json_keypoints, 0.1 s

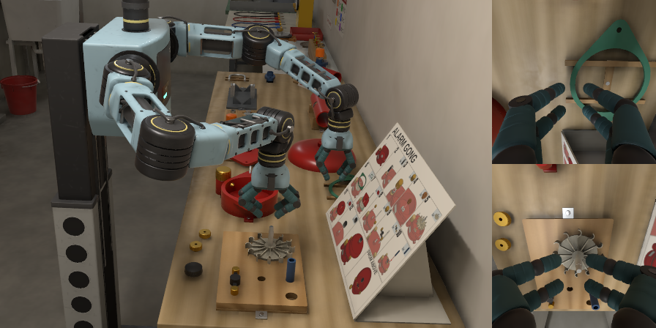R 386 -254 96, 0 -2 -100, 100 1 0, 26, tips 19 -21 109, 19 21 109, -19 21 109, -19 -21 109. L 575 63 63, 0 0 -100, 100 1 0, 24, tips 19 20 131, 19 -20 131, -19 -20 131, -19 20 131. Base. Camera 335 -1371 733, 0 91 -41, 100 2 4
{"right": {"points": [386.0, -252.5, 216.4, 362.9, -254.5, 96.4, 408.9, -254.2, 96.4], "thumb": [18.6, -21.3, 109.2], "index": [18.6, 21.0, 109.2], "middle": [-18.6, 20.8, 108.8], "ring": [-18.6, -21.0, 109.1]}, "left": {"points": [574.7, 63.2, 183.0, 596.8, 63.2, 63.1, 553.3, 62.8, 62.9], "thumb": [18.6, 19.9, 130.6], "index": [18.6, -19.9, 130.5], "middle": [-18.6, -19.9, 130.5], "ring": [-18.6, 20.4, 130.9]}, "base": [0.0, 0.0, 0.000]}

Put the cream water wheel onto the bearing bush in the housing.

{"right": {"points": [394.3, -291.7, 217.6, 371.1, -291.8, 97.6, 417.4, -291.9, 97.6], "thumb": [18.6, -21.2, 109.3], "index": [18.6, 21.6, 109.3], "middle": [-18.6, 21.2, 108.6], "ring": [-18.6, -20.6, 108.8]}, "left": {"points": [574.8, 62.9, 183.0, 596.9, 63.1, 63.0, 553.2, 62.6, 62.9], "thumb": [18.6, 20.2, 130.3], "index": [18.6, -19.8, 130.6], "middle": [-18.6, -19.8, 130.6], "ring": [-18.6, 19.6, 130.6]}, "base": [-0.2, -0.2, 0.000]}
